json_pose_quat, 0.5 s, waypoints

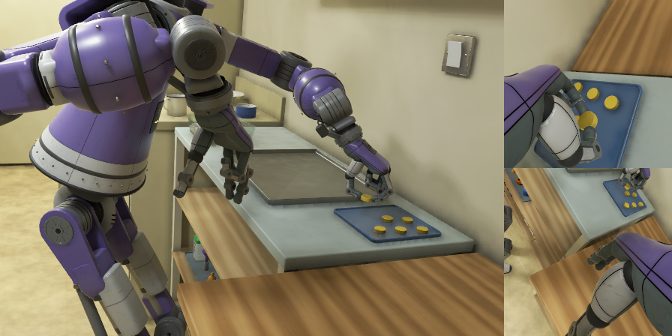R 236 -383 178, -15 -21 -97, 56 79 -26, 96, tips 15 -12 123, 23 106 124, 6 106 125, -10 40 66. L 527 -3 56, 0 0 -100, -96 29 0, 10, tips 17 -29 107, 18 -63 108, 6 -45 64, -10 -42 58. Base. Camera 360 -1107 441, -8 95 -29, 99 11 7
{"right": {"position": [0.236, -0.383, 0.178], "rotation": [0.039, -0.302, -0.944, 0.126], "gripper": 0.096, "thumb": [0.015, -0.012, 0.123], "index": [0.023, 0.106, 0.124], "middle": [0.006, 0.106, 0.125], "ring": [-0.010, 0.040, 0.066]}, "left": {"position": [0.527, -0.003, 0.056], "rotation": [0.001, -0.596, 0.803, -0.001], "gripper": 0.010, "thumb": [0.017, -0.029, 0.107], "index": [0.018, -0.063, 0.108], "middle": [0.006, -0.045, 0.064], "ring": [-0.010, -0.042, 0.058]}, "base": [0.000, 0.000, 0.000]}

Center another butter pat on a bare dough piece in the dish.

{"right": {"position": [0.237, -0.382, 0.178], "middle": [0.005, 0.106, 0.125]}, "left": {"position": [0.484, 0.114, 0.086], "rotation": [0.001, -0.615, 0.789, -0.002], "gripper": 0.000, "thumb": [0.018, -0.032, 0.105], "index": [0.019, -0.058, 0.106], "ring": [-0.010, -0.041, 0.058]}}
